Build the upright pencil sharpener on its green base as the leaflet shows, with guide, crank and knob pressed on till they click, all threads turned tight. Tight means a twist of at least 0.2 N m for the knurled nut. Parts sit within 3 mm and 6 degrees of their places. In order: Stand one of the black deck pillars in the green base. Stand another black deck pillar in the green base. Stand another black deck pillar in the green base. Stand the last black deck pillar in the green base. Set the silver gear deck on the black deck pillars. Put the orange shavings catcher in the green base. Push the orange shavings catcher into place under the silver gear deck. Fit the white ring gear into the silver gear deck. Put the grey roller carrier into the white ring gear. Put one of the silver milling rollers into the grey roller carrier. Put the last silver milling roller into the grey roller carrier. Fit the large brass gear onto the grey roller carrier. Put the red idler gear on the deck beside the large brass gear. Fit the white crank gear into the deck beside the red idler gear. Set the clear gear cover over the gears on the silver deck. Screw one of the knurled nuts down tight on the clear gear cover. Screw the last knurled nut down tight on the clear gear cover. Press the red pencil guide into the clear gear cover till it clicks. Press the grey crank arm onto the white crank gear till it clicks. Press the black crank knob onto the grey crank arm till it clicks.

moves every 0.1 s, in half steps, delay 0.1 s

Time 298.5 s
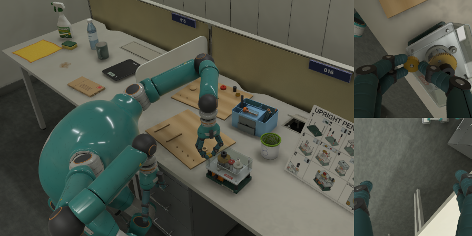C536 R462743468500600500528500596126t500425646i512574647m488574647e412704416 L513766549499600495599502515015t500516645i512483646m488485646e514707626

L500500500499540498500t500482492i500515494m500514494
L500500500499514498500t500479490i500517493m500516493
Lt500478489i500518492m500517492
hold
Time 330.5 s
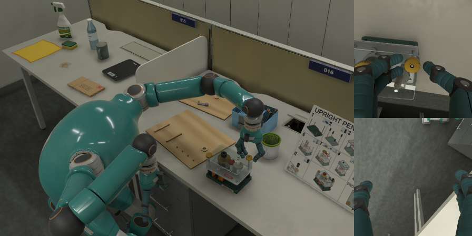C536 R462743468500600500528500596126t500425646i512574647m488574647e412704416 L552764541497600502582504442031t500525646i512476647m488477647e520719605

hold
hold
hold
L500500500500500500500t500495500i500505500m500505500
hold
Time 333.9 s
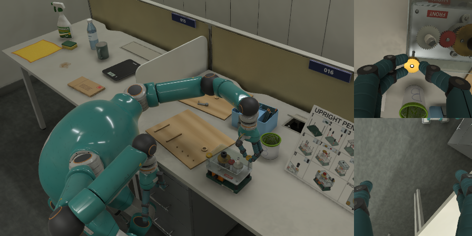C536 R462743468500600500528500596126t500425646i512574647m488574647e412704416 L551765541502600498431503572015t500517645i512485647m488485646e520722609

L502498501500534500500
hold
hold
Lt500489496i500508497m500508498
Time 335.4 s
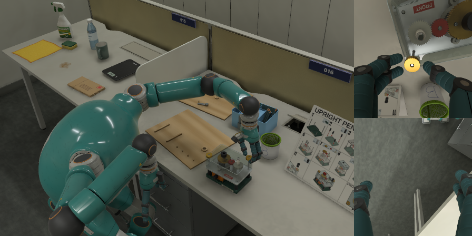C536 R462743468500600500528500596126t500425646i512574647m488574647e412704416 L552765541502600497449504586031t500525646i512476647m488477647e520723609

L499500498500428500500
L498500499500404500500e500490494
L498500499498390501500
L499500498498384501500
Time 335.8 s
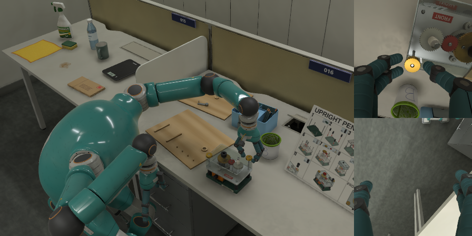C536 R462743468500600500528500596126t500425646i512574647m488574647e412704416 L551765541504600499411504546031t500525646i512476647m488477647e520722609

L501500498499382502500
L501500498499382502500
L499500498500384500500
L499500498500384500500
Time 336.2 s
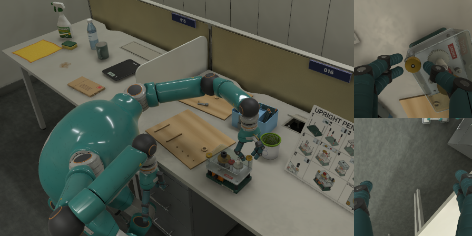C536 R462743468500600500528500596126t500425646i512574647m488574647e412704416 L552765541503600501408503461031t500525646i512476647m488477647e520721607

L501500498501382502500e498494492
L502500499499382502500
L502500499500384500500
L502500499500384500500
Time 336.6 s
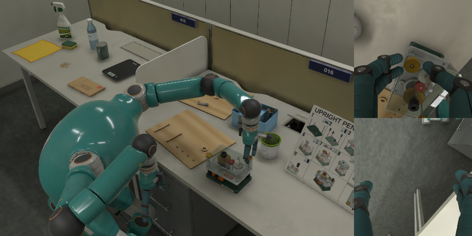C536 R462743468500600500529500596126t500425646i512574647m488574647e412704416 L552765540500600503471503404031t500525646i512476647m488477647e520720605

L502500499500382500500
L502500501498382501500
L502500501498386501500
L501500502501396502500e499490502
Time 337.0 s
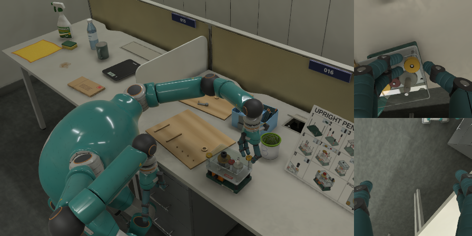C536 R462743468500600500529500596126t500425646i512574647m488574647e412704416 L552765540498600503546503411031t500525646i512476647m488477647e520720604

L501500502501412502500
L500500500500448500500
L500502500500482500500
hold
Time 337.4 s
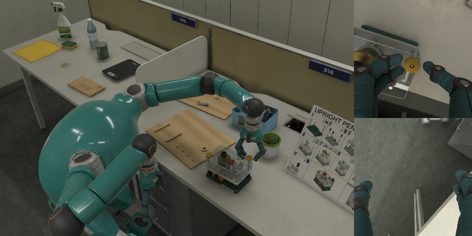C536 R462743468500600500528500596126t500425646i512574647m488574647e412704416 L552765541497600501589504454031t500525646i512476647m488477647e520719605

hold
Lt500495500i500506500m500505500
Lt500494500
Li500506500m500505500
Lt500494500i500507500m500506500
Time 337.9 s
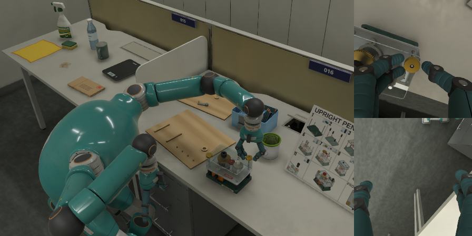C536 R462743468500600500528500596126t500425646i512574647m488574647e412704416 L552765541496600501589504455024t500521646i512480647m488480647e520719605

Lt500494500i500507500m500506500
Lt500499500i500507500m500501500
Lt500496498i500504498m500503498
Lt500490495i500508496m500508496
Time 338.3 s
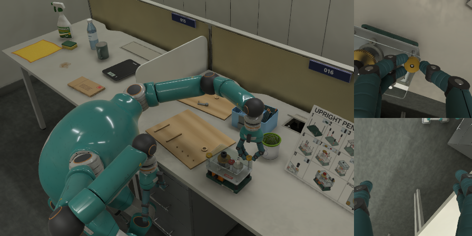C536 R462743468500600500528500596126t500425646i512574647m488574647e412704416 L552765541496600501589504455018t500518646i512485648m488483647e520719605

Lt500485494i500510495m500511496
Lt500488495i500508496m500508497
Lt500489496i500509497
hold
L500498500500506500500t500488496i500509497m500509498
L500498500500536500500t500488495m500509497
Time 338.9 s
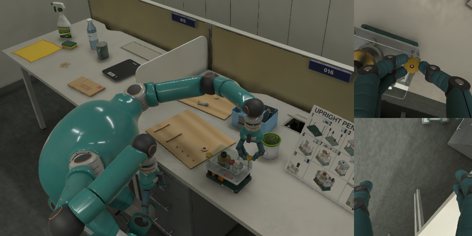C536 R462743468500600500528500596126t500425646i512574647m488574647e412704416 L552765541496600501589504455015t500517645i512485647m488484646e520719605

L499498498500570500500i500510496
L499500498499596498500
L498500499499610498500t500487495m500510497
L498498501501616498500i500511496m500511496
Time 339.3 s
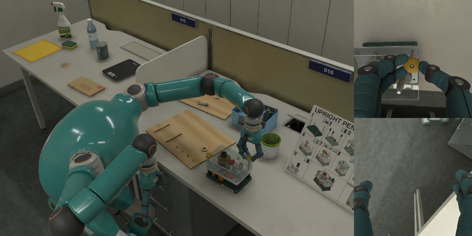C536 R462743468500600500528500596126t500425646i512574647m488574647e412704416 L552765540497600502560503420015t500516645i512485647m488484647e520719604

L498498501502618499500t500485494i500512496
L498500501502618499500m500511496
L498500501499616498500
L499498502499616498500i500512495
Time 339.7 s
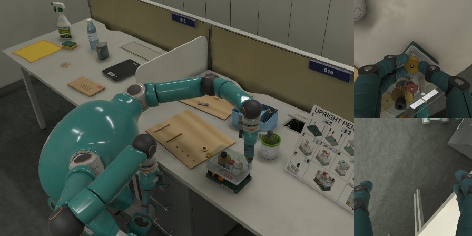C536 R462743468500600500528500596126t500425646i512574647m488574647e412704416 L552765540500600504477504403015t500517645i512485647m488484647e520720604

L499498502502618499500
L501500502502618499500
L501498502500616500500
L501498502499616498500
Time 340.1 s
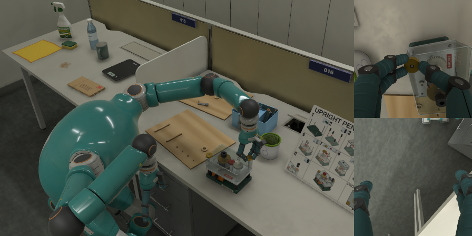C536 R462743468500600500528500596126t500425646i512574647m488574647e412704416 L551765540503600502411504455015t500517645i512485647m488484646e520721606

L501500502499618498500
L502498501499618498500
L502498501502614499500
L502498501502604499500
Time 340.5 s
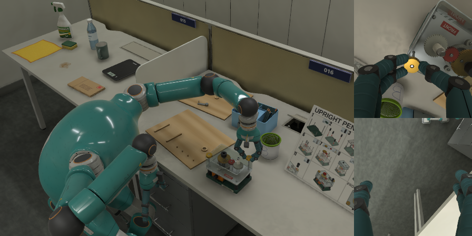C536 R462743468500600500528500596126t500425646i512574647m488574647e412704416 L551765541504600498408504540015t500517645i512486647m488485646e520722609

L502498501499588498500
L502498501499552498500
L502498499500520500500
hold
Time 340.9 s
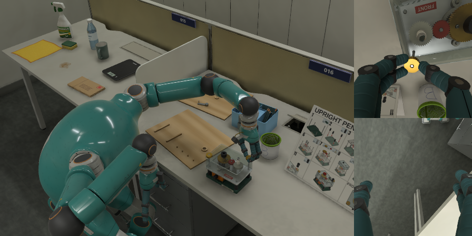C536 R462743468500600500528500596126t500425646i512574647m488574647e412704416 L551765541502600497446504584015t500517645i512485647m488485646e520723610

hold
Lt500488496i500509497m500508497
Lt500496499i500503499m500503499
Lt500501500i500499500m500499500
Lt500502500i500498500m500498500
Lt500503500i500497500m500497500
Lt500503500i500496500m500496500
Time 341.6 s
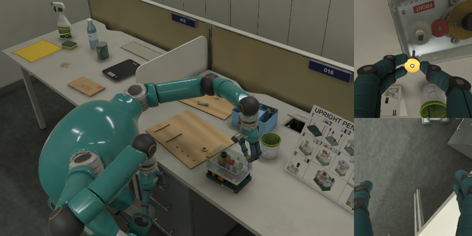C536 R462743468500600500528500596126t500425646i512574647m488574647e412704416 L552765541502600497450504587019t500519646i512484647m488483647e520723609

Lt500506499i500492499m500494500
Lt500504500i500494500
Lt500502500
Li500499500
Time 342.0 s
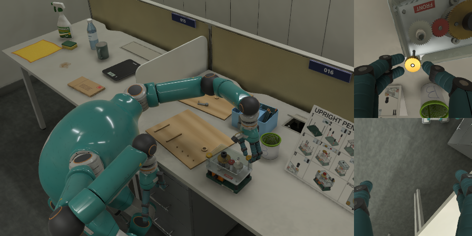C536 R462743468500600500528500596126t500425646i512574647m488574647e412704416 L552765541502600497450504586030t500524646i512477647m488478647e520723609

L500500500500494500500
L500500500500462500500
L498500501500428500500
L498502499498404501500e501490496
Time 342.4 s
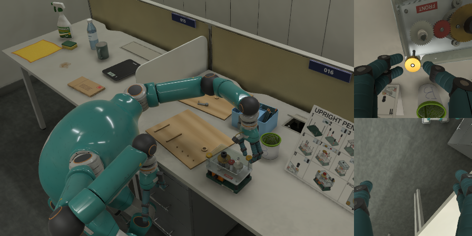C536 R462743468500600500528500596126t500425646i512574647m488574647e412704416 L552765541503600497440504580031t500524646i512476647m488477647e520722609

L499502498498390501500
L499500498499384502500
L499498498499384502500
L499500498501384502500
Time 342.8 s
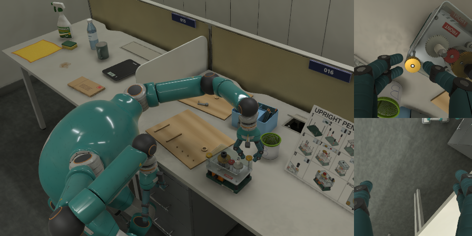C536 R462743468500600500529500596126t500425646i512574647m488574647e412704416 L551765541504600499401504514031t500524646i512476647m488477647e520721608

L501500498500382500500
L501500498500382500500
L502500499498384501500
L502500499498384501500
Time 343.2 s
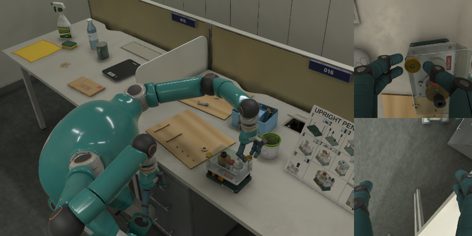C536 R462743468500600500528500596126t500425646i512574647m488574647e412704416 L552765540503600503426504433031t500524646i512476647m488477647e520721606

L502500499499382502500
L502500499499382502500e499492496
L502500499500384500500
L500500500500384500500
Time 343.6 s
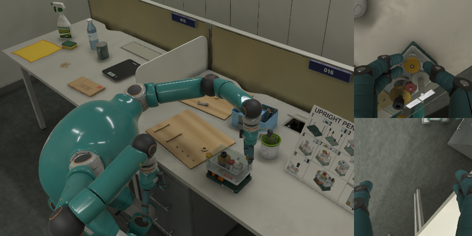C536 R462743468500600500528500596126t500425646i512574647m488574647e412704416 L552765540499600503504503400031t500524646i512476647m488477647e520720604

L501500502499384502500
L503500503499394502500
L502500501500412500500
L500500500500448500500
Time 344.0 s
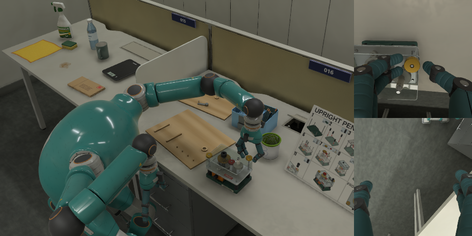C536 R462743468500600500528500596126t500425646i512574647m488574647e412704416 L552765540497600502571503429031t500524646i512476647m488477647e520720605

L500500500500482500500
hold
hold
Lt500495500i500504500m500504500
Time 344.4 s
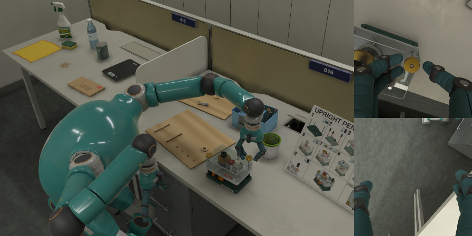C536 R462743468500600500528500596126t500425646i512574647m488574647e412704416 L552765541497600501589503456031t500524646i512476647m488477647e520720605

Lt500494500i500505500m500505500
L500502500t500494500i500505500m500505500
Lt500494500i500505500m500505500
Lt500494500i500505500m500505500
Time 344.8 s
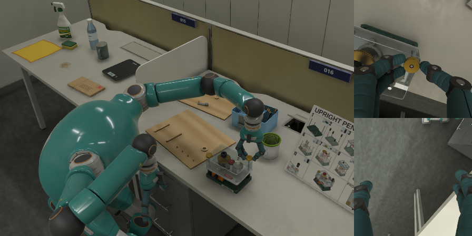C536 R462743468500600500528500596126t500425646i512574647m488574647e412704416 L552765541497600501589503455021t500519646i512481647m488481647e520720605

Lt500500499i500505500m500501500
Lt500496498i500502499m500503499
Lt500490496i500506497m500507497
Lt500484494i500510496m500511496
Lt500483493i500511496m500513496
hold
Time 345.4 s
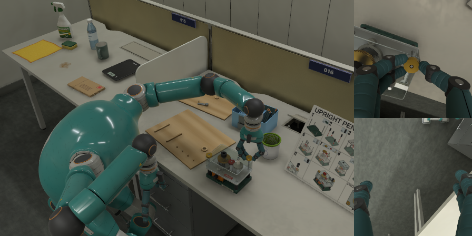C536 R462743468500600500528500596126t500425646i512574647m488574647e412704416 L552765541497600501589503455016t500517646i512484646m488482647e520720605

hold
L498500501500506500500
L498500501500536500500m500512495
L498500501500572500500
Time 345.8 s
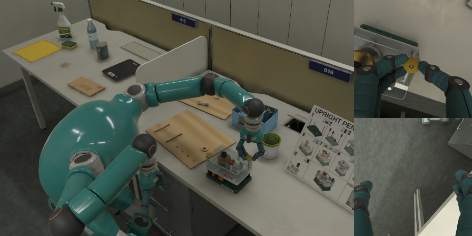C536 R462743468500600500528500596126t500425646i512574647m488574647e412704416 L552765541497600501589503454016t500516645i512484646m488483647e520720605

L498500499502598499500
L498500499502610499500
L498498501500616500500
L496498501500618500500
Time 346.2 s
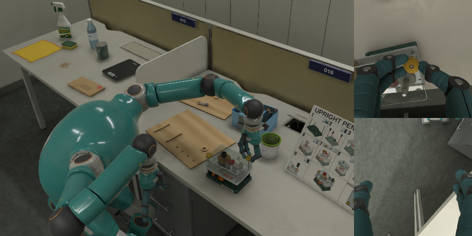C536 R462743468500600500529500596126t500425646i512574647m488574647e412704416 L552765540498600503551504414016t500516645i512484646m488483646e520720604

L497500503499618498500
L499500502499618498500
L499498502502618499500
L499498502502616499500
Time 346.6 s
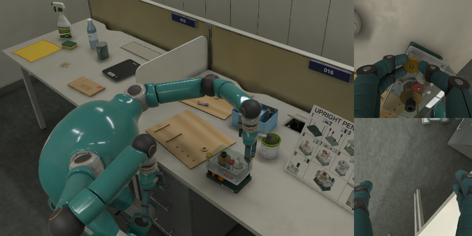C536 R462743468500600500528500596126t500425646i512574647m488574647e412704416 L552765540501600503457503410016t500516645i512484646m488483646e520721605

L499500504499616498500
L501498504499618498500
L501498504502618499500
L503498503502616499500e500496506
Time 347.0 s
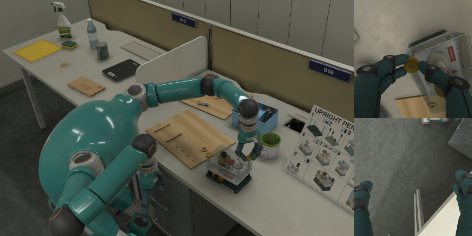C536 R462743468500600500528500596126t500425646i512574647m488574647e412704416 L551765540503600501403503476016t500516645i512484646m488483646e520722607

L503498503500616500500
L503498503499616498500
L503498503499606498500
L504498501499588498500
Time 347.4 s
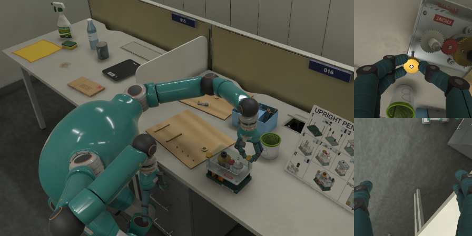C536 R462743468500600500529500596126t500425646i512574647m488574647e412704416 L551765541502600499413503549016t500516645i512484646m488483646e520722609

L504498501500552500500
L502498499500518500500
hold
hold
